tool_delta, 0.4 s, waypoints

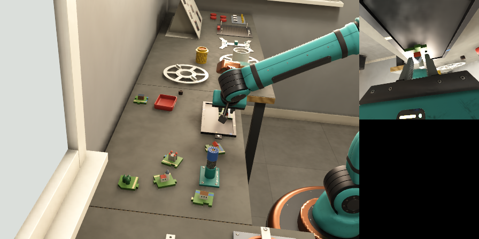R 215 654 1189, 6 75 66, -100 0 9, 30. Camera 685, 4 51 86, 100 -7 0

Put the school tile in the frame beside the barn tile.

R463547473481500479503
